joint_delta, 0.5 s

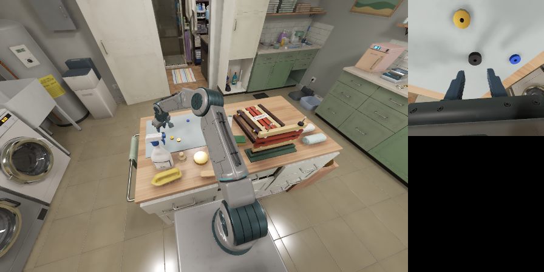R joints 0 58 34 75 -34 38 1, 708 254 71, 26 22 -94, -63 77 1, 39. Torso joints 596. Base. Head -14 48. Camera 0 131 726, 65 -16 -74, -24 -97 0

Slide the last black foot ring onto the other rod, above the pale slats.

R491544491485474474512500
